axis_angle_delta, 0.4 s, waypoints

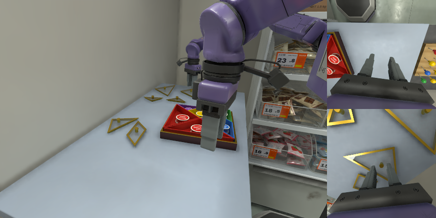R 618 -369 52, 0 0 -100, 78 -62 0, 30. L 420 340 153, 0 0 -100, 18 98 0, 41. Base. Camera 402 675 355, 32 -86 -40, -93 -36 1

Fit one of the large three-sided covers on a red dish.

right position: 0.0 0.0 -2.8; rotation: -0.03 -0.17 -0.99 0.8
left position: 0.0 0.0 0.0; rotation: -0.73 0.49 0.48 0.3
base: 0.0 0.0 0.0
